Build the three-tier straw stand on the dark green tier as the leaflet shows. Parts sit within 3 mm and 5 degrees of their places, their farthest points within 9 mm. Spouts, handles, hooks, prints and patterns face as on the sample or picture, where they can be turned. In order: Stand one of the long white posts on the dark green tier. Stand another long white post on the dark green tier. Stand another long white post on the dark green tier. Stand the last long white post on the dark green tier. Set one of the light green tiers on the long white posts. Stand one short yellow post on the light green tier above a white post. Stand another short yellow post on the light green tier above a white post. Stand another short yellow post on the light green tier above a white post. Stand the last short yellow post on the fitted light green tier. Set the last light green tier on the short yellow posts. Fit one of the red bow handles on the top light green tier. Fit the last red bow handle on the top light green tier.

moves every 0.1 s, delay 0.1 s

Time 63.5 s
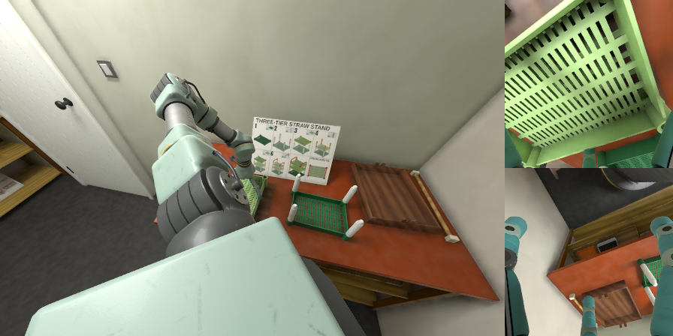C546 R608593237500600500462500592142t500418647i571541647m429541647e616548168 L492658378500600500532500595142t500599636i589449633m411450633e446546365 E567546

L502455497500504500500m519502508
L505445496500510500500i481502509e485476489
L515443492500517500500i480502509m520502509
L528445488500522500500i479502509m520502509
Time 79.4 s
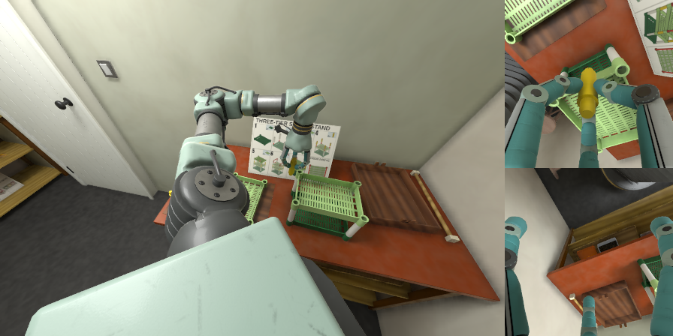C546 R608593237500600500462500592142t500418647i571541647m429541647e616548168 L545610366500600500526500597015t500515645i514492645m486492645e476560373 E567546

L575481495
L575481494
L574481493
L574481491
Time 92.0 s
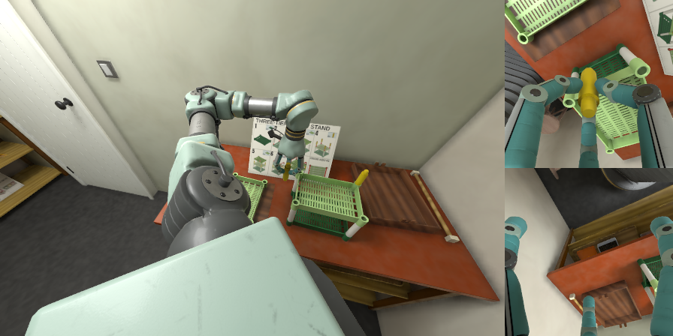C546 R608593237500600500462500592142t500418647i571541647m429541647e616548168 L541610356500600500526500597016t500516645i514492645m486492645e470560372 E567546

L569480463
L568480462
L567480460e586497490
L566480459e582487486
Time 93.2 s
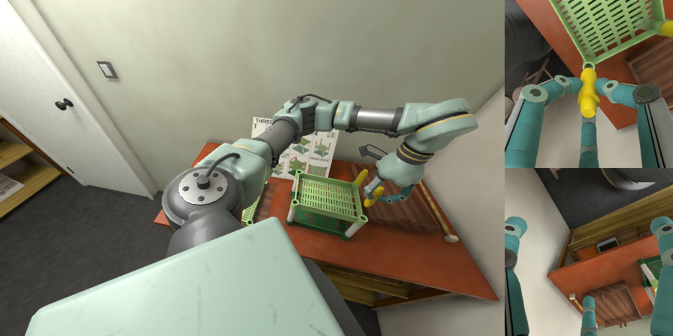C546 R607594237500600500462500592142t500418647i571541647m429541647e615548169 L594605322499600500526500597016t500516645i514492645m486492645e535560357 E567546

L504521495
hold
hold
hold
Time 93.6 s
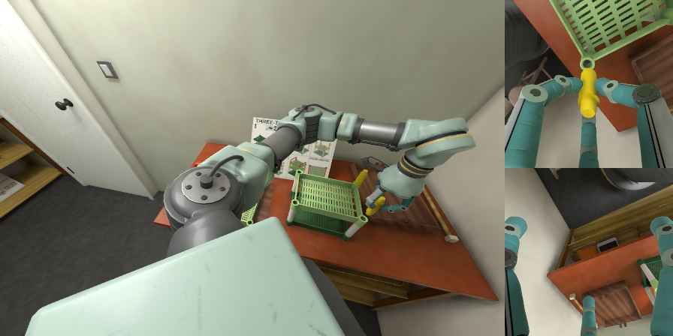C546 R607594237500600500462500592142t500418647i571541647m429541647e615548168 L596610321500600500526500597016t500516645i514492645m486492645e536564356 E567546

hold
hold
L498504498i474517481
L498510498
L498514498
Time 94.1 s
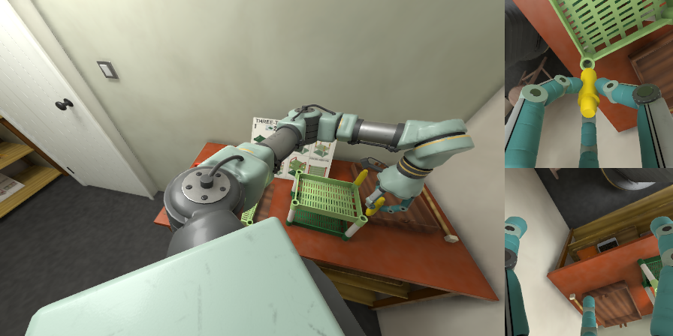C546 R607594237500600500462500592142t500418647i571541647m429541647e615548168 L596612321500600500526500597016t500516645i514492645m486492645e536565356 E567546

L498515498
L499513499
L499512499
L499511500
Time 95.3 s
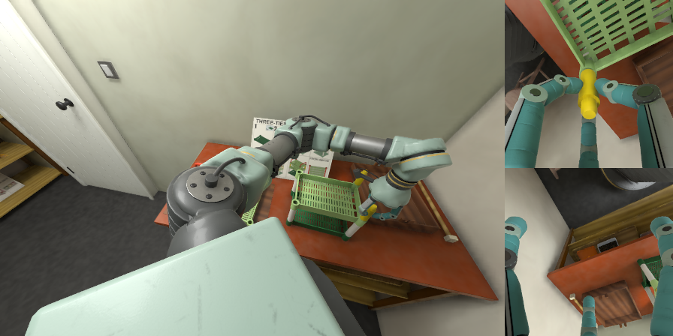C545 R608594237500600500462500592142t500418647i571541647m429541647e616548169 L596622321501600500526500597015t500515644i514492644m487492644e535571357 E567546

Li465520471
hold
hold
L498509501t500485492i480512488m519512488
L499504500t500501500i499500500m501500500
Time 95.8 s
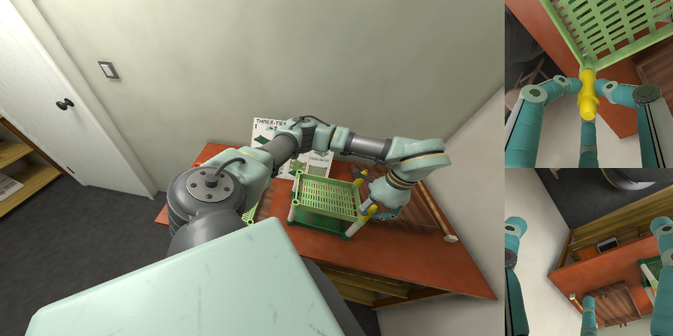C545 R608594237500600500462500592142t500418647i571541647m429541647e616548169 L596622322501600500526500597016t500516644i514491644m486492644e535572357 E567546

L499501500t500502500i501500500m499500500
L499497500t500502500i501499500m498499500
L499490499t500503500i502499500m497499500
L498480499t500508501i505497501m493497501
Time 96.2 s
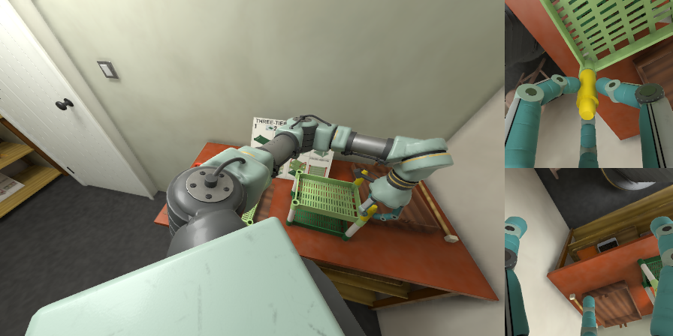C546 R608594237500600500462500592142t500418647i571541647m429541647e615548169 L596621321500600500526500597022t500518644i517490645m484490644e535571356 E567546

L498464499t500508501i507496501m492496501
L496452500t500506502m494497502
L485452509t500503501i504499501
L471459519t500502501i502500501m498499501
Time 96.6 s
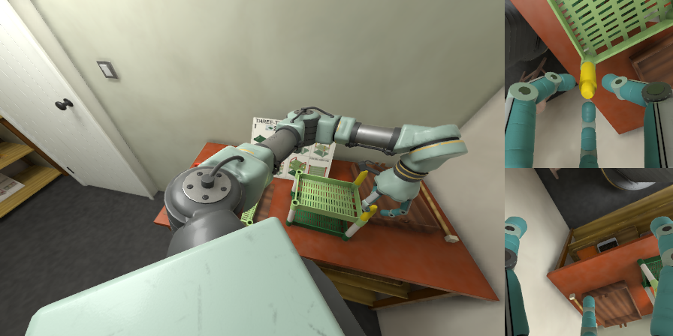C546 R607594237500600500462500592142t500418647i571541647m429541647e615548168 L595610321500600500526500597038t500527646i523486646m477486646e535563357 E567546

L456475530i501500501
L445490537
L438501540
L435508541
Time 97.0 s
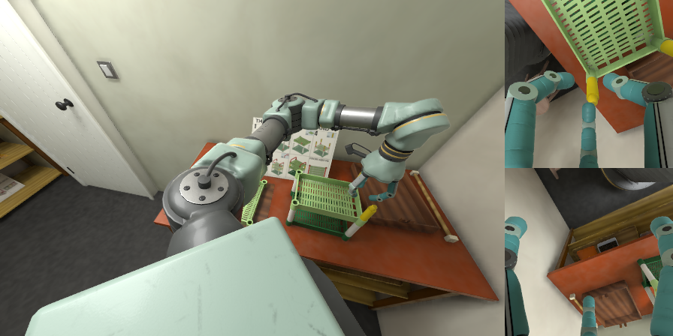C546 R607594237500600500462500592142t500418647i571541647m429541647e615548168 L581604331501600500526500597039t500527647i524486647m476486647e520560366 E567546

L433510539
L433512538
L432512536
L432512535
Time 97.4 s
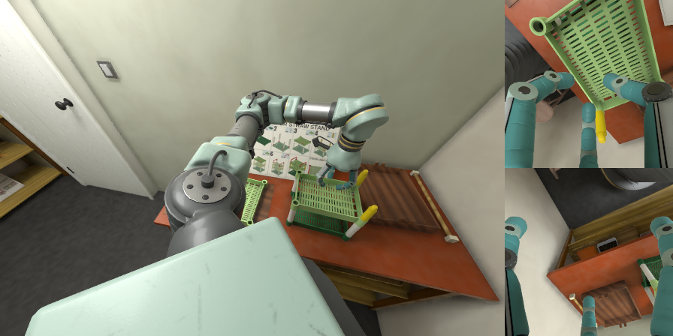C546 R607594237500600500462500592142t500418647i571541647m429541647e615548168 L561608344501600500526500597039t500528647i524486647m476486647e497560372 E567546

L430513534
L430512533
L429512531
L429512530
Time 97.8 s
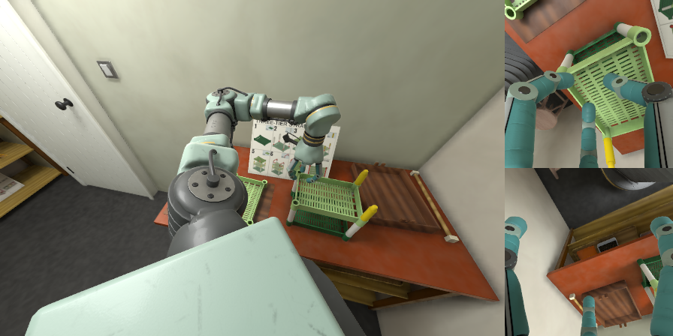C546 R608594237500600500462500592142t500418647i571541647m429541647e615548168 L540612354500600500526500597039t500528647i524486647m476486647e472558373 E567546

L429512529
L429512527
L428512526
L427512524
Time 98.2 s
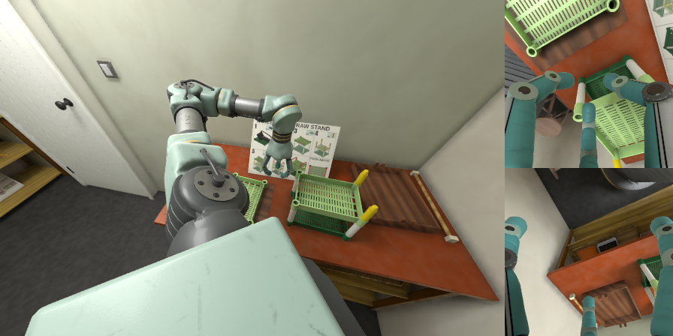C546 R608594237500600500462500592142t500418647i571541647m429541647e616548168 L519617363500600500526500597039t500528647i524486647m476486647e449549366 E567546

L427512523
L426512522
L426512521e453477464
L425512520
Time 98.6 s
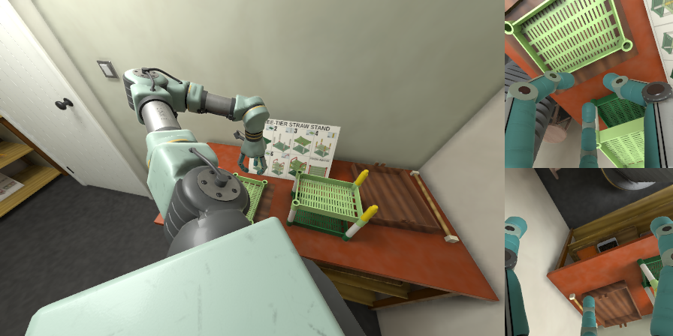C546 R608594237500600500462500592142t500418647i571541647m429541647e616548168 L494621372500600500526500597039t500528647i524486647m476486647e431539356 E567546

L425512518
L424512516
L424512514
L424512513e472491467
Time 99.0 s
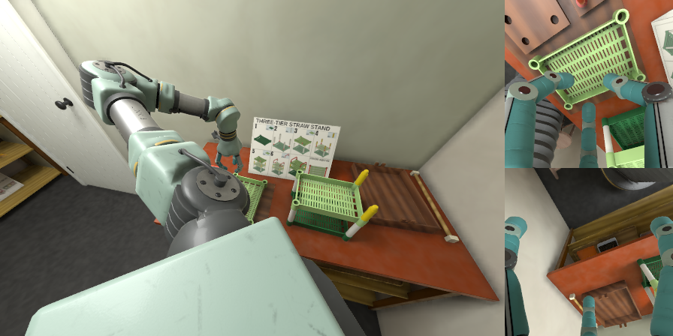C546 R608593237500600500462500592142t500418647i571541647m429541647e616548168 L474625376500600500526500597039t500528647i524486647m476486647e420534344 E567546

L424512512e474497469
L423512511
L423512509
L423513508
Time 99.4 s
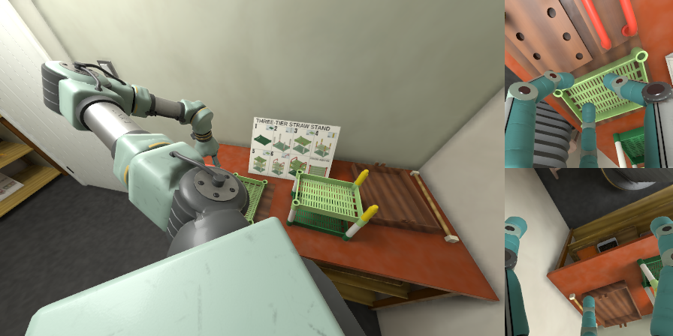C546 R608594237500600500462500592142t500418647i571541647m429541647e616548168 L451629381500600500526500597039t500528647i524486647m476486647e412533335 E567546

L423514506e483507477
L424516505e485512481
L430519503e487517485
L439522502
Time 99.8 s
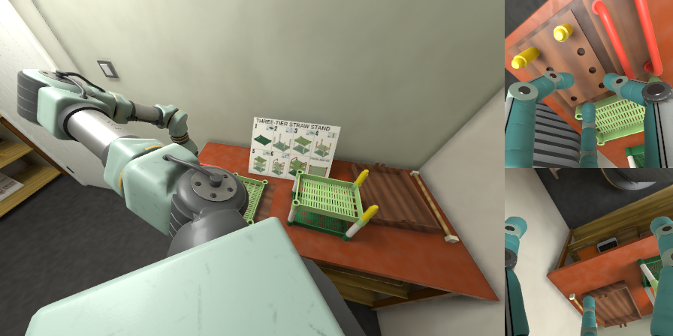C546 R608594237500600500462500592142t500418647i571541647m429541647e616548168 L428634383500600500526500597039t500528647i524486647m476486647e407536328 E567546

L456523501
L472523500
L487517499
hold
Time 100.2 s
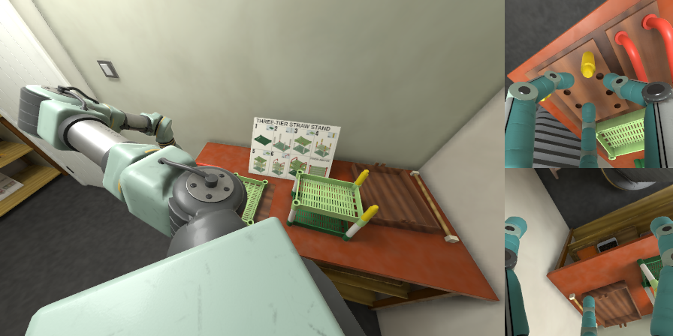C546 R608594237500600500462500592142t500418647i571541647m429541647e616548168 L417642383500600500526500597039t500528647i524486647m476486647e406541327 E567546

hold
hold
hold
L499506499
L499514500
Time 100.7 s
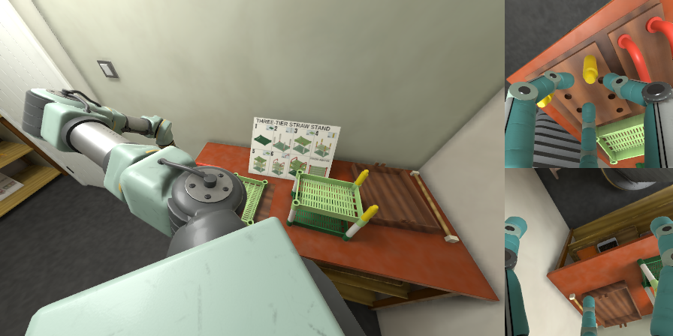C546 R608594237500600500462500592142t500418647i571541647m429541647e616548168 L417643383500600500526500597039t500528647i524486647m476486647e406542328 E567546

L500525500
L500533500
L501533500e503527508
L499528500
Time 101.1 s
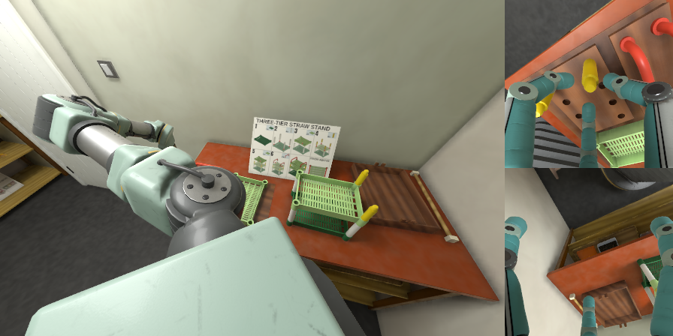C546 R608594237500600500462500592142t500418647i571541647m429541647e616548168 L417652384500600500526500597039t500528647i524486647m476486647e407548330 E567546

L500518499
hold
hold
hold
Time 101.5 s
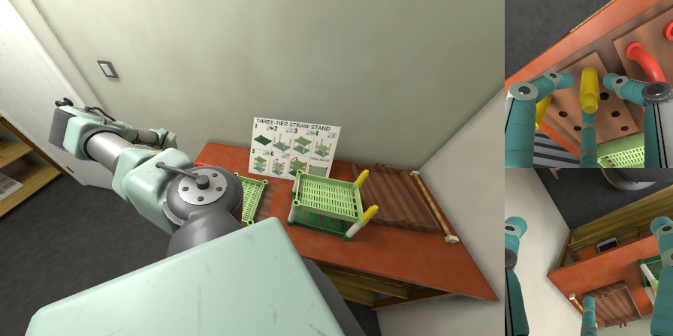C546 R608594237500600500462500592142t500418647i571541647m429541647e616548168 L417657384500600500526500597039t500528647i524486647m476486647e407552331 E567546

hold
L499499499t500496500i496502500m504502500
Lt500488500i489506500m510506500
Lt500488500i489506500m510506500
Lt500496499i495503498m505503498
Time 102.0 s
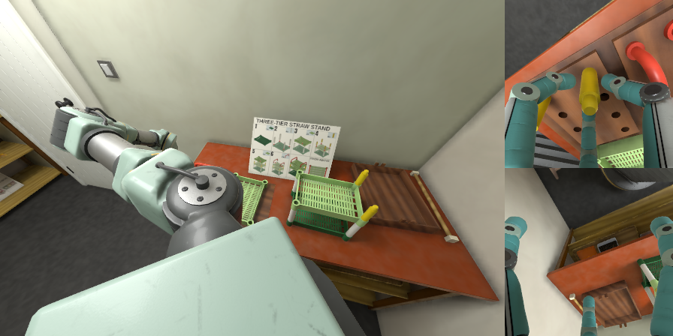C546 R608594237500600500462500592142t500418647i571541647m429541647e616548168 L417657384500600500526500597022t500518647i517490647m483490647e407552331 E567546

Lt500487493i482510490m518510490
Lt500477486i471517479m529517479
L500497499t500470480i464520469m535520470
L500490499t500470480i465520469m535520470
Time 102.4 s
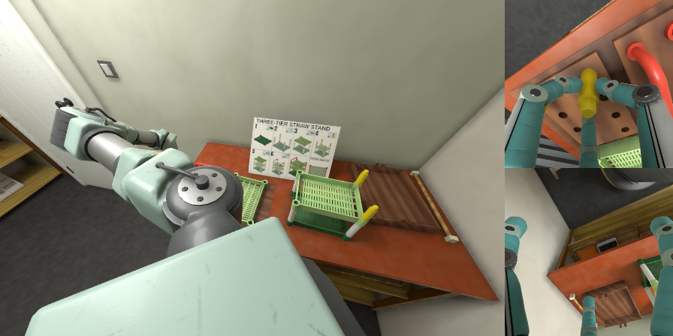C546 R608594237500600500462500592142t500418647i571541647m429541647e616548168 L417657384500600500526500597016t500516645i514492645m486492645e407552331 E567546

L500481499
L502467498t500471481i465521469
L508456498
L524452497
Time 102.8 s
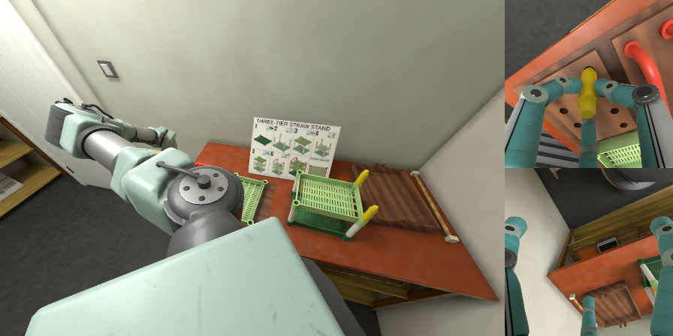C546 R608594237500600500462500592142t500418647i571541647m429541647e616548168 L418649383500600500526500597016t500515645i514492645m486492645e406546329 E567546

L543454496e505467501
L558461495e509472507
L567467495e513479514
L571472494e515485518
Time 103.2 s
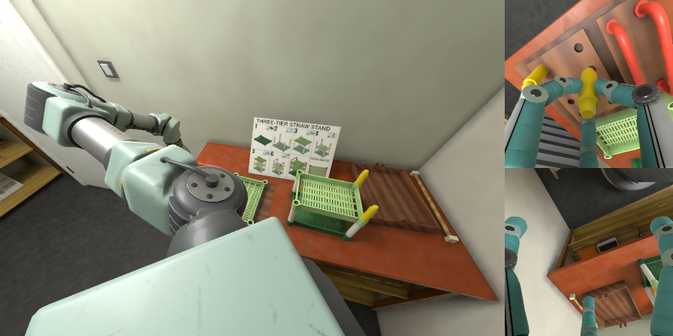C546 R608594237500600500462500592142t500418647i571541647m429541647e616548169 L432637383500600500526500597016t500515645i514492645m486492645e408537331 E567546

L573475494
L574477494
L574478494
L574478494
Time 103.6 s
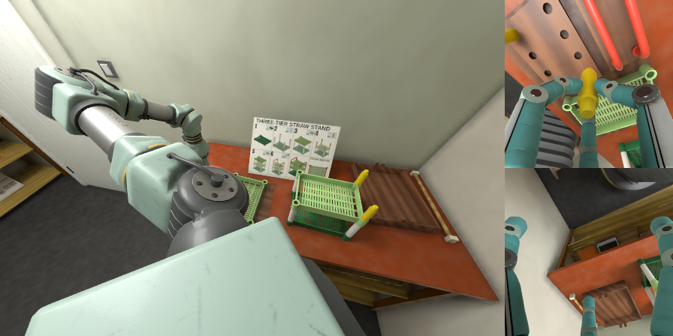C546 R608594237500600500462500592142t500418647i571541647m429541647e616548168 L455630382500600500526500597016t500515645i514492645m486492645e414533337 E567546

L574478493e527505532
L574478493e529509533
L574478494e533512535
L574478494e538514537
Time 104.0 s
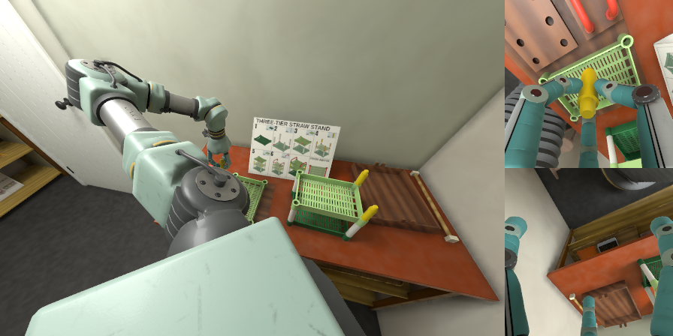C546 R608594237500600500462500592142t500418647i571541647m429541647e616548168 L475624380500600500526500597016t500515645i514492645m486492645e422535347 E567546

L575478494e542518538
L574478494e546523538
L574478494
L574478494
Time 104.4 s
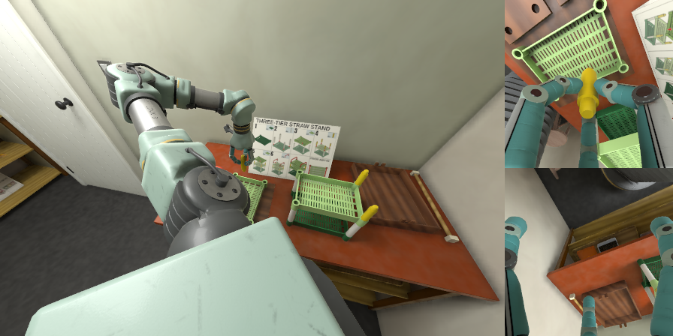C546 R608594237500600500462500592142t500418647i571541647m429541647e616548168 L500617379500600500526500597016t500515645i514492645m486492645e435541358 E567546

L574478494
L575478493
L575478493
L575479493
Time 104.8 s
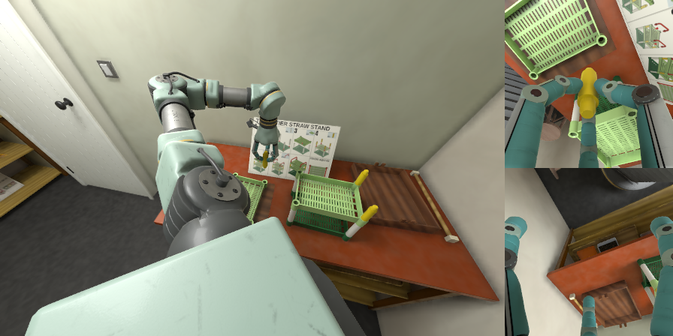C546 R608594237500600500462500592142t500418647i571541647m429541647e616548168 L523611377500600500526500597016t500515645i514492645m486492645e453550368 E567546

L574481493
L570486493
L563493493
L546503495
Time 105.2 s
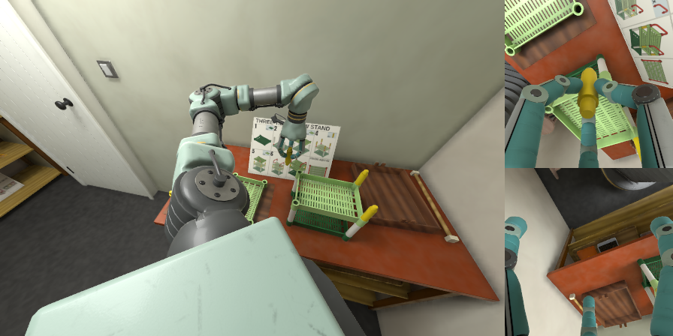C546 R608594237500600500462500592142t500418647i571541647m429541647e615548168 L542607376500600500526500597016t500515645i514492645m486492645e475559373 E567546

L529511496
L513511498
hold
hold
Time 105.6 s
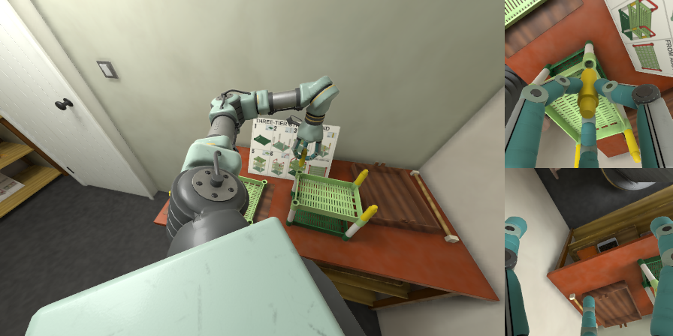C546 R607594237500600500462500592142t500418647i571541647m429541647e615548168 L552610375500600500526500597016t500515645i514492645m486492645e482562373 E567546

hold
L500499498i466522469m534521470
hold
L499500498
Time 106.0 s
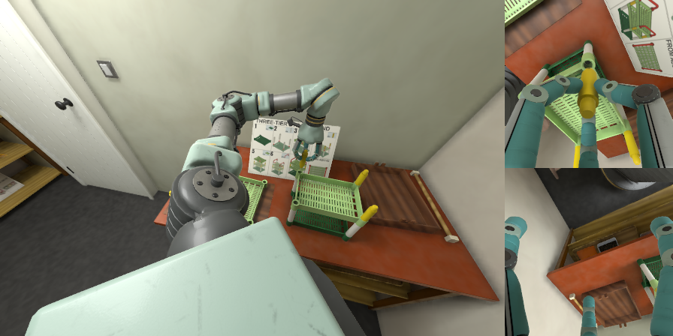C546 R608594237500600500462500592142t500418647i571541647m429541647e616548168 L552610375500600500526500597016t500515645i514492645m486492645e482563373 E567546

L499504498
L498509497
L498513497
L498514497
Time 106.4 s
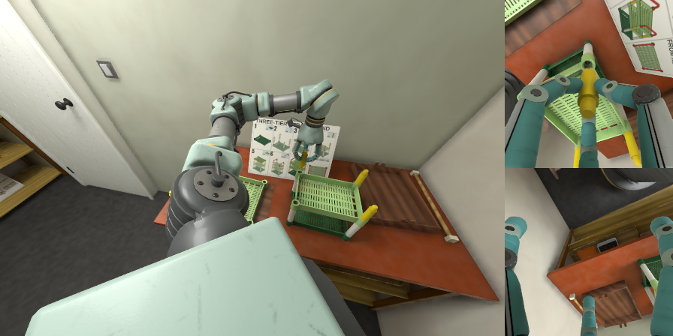C546 R608594237500600500462500592142t500418647i571541647m429541647e615548168 L552613375500600500526500597016t500515645i514492645m486492645e482563373 E567546

L499513498
L499512499
L499511499
L499511500
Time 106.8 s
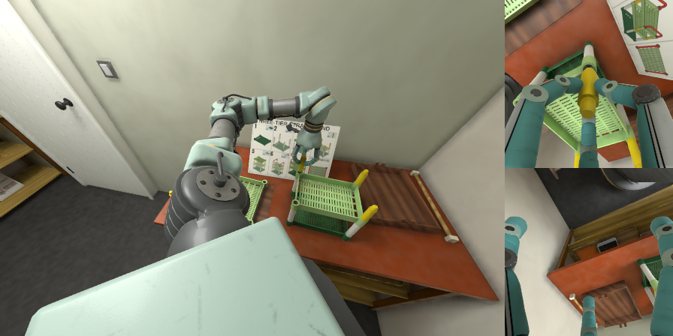C546 R608594237500600500462500592142t500418647i571541647m429541647e615548168 L552617375500600500526500597016t500515645i514492645m486492645e481565373 E567546

L498512500
L498514500501499500500
L497517501
L498521501
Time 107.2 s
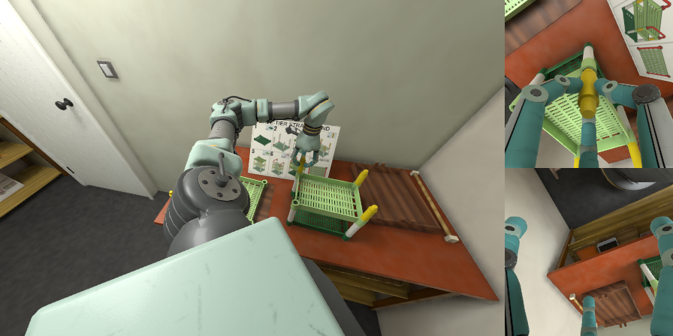C546 R608594237500600500462500592142t500418647i571541647m429541647e616548169 L552620376501600501525499597015t500515645i514492645m487492644e481566373 E567546

L498520501
L498518501
Li465520470m535520471
hold
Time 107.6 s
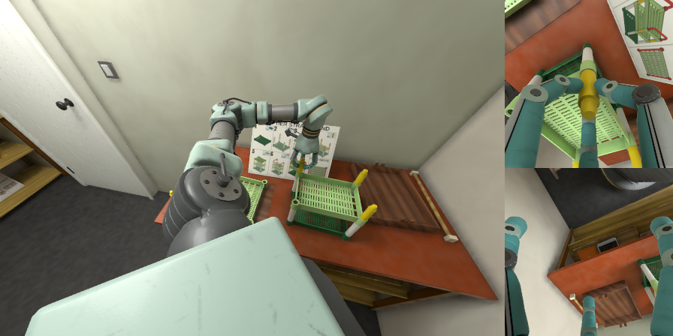C545 R608594237500600500462500592142t500418647i571541647m429541647e616548170 L552622377501600501525499597015t500515645i514492644m486492644e481567374 E567546

hold
hold
L498510500t500484492i480512488m520512488
L499504499t500501500i499500500m501501500
L499501499t500502500i501500500m499500500
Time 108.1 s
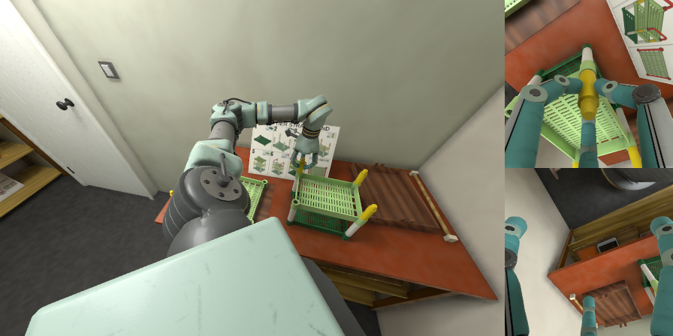C545 R608594237500600500462500592142t500418647i571541647m429541647e616548170 L552621376501600501525499597017t500516645i515492645m486491645e482567374 E567546

L499497499t500502500i501499500m498499500
L499490499t500503500i502499500m498499500
L499480499t500508501i506497501m494497501
L499465498t500508501i508496501m492496501
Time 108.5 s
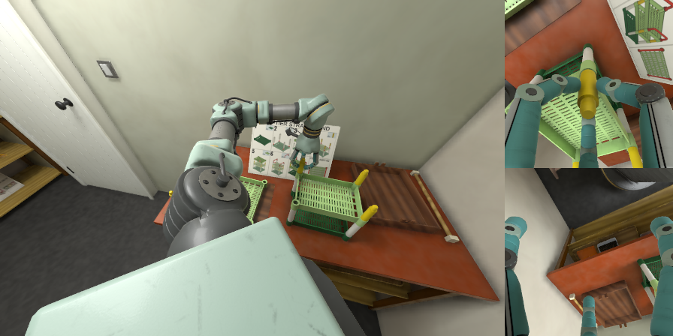C546 R608594237500600500462500592142t500418647i571541647m429541647e615548168 L552620375500600500525500597025t500521645i518490645m483490645e481566372 E567546

L496454497t500506501i506496501m493496501
L483453496t500503501i503498501m496498501
L467460495
L449477494
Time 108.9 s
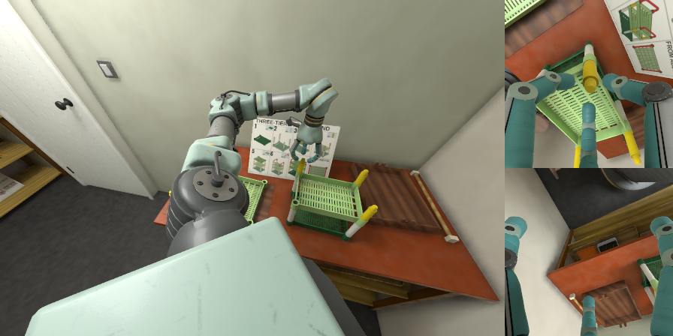C546 R608594237500600500462500592142t500418647i571541647m429541647e615548168 L547606375500600501525499597039t500527647i524486646m476486646e478560373 E567546

L436493492t500501500
L428505492
L426511491
L425514490e428465476
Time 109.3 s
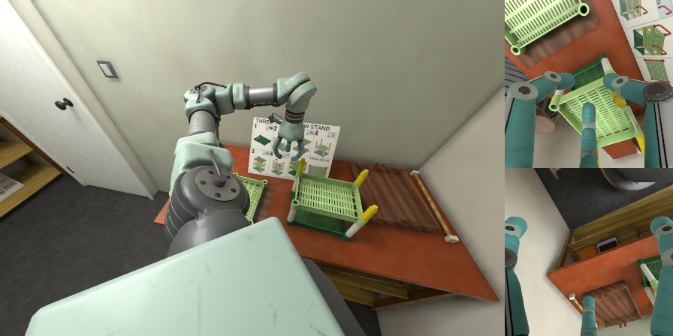C546 R608593237500600500462500592142t500418647i571541647m429541647e616548168 L526607373500600501525499597039t500528646i524486646m476486646e458553370 E567546

L426516490
L426516490
L425517490499500500500
L425517490
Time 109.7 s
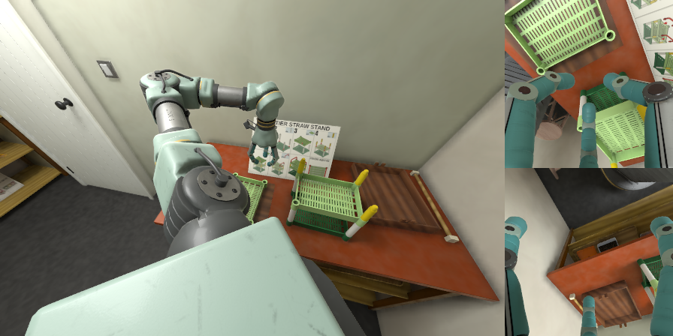C546 R608594237500600500462500592142t500418647i571541647m429541647e616548168 L506612371500600501525499597039t500528646i524486646m476486646e437542360 E567546

L424517490
L425516491e451478454
L425516491
L426516491
